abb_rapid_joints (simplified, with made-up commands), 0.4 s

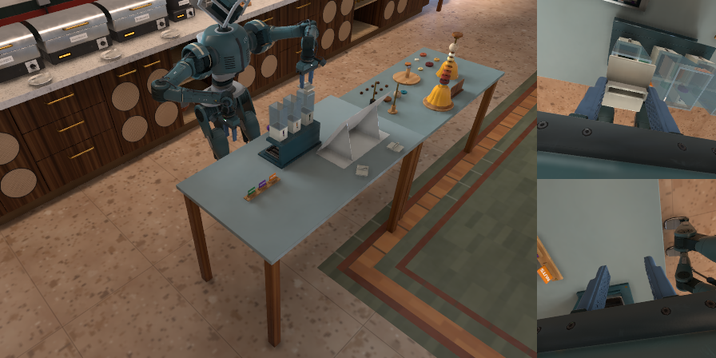R joints 94 69 -104 118 86 -80 -41, 389 -303 180, 1 0 -100, -100 1 -1, 48. L joints 106 23 -90 76 104 -99 54, 520 101 359, -1 -1 -100, 0 -100 1, 52. Torso joints 441. Base. Camera 1735 -1332 1362, -55 52 -66, 70 71 -2
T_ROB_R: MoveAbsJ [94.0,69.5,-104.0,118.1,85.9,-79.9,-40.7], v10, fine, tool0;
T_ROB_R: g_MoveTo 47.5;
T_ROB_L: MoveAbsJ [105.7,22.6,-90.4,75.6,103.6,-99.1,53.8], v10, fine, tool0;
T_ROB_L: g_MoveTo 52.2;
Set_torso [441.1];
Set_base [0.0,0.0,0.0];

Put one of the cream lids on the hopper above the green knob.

T_ROB_L: MoveAbsJ [104.4,23.4,-90.9,78.0,101.9,-97.1,55.1], v40, fine, tool0;
T_ROB_L: g_MoveTo 45.7;
Set_base [0.1,0.0,0.0];
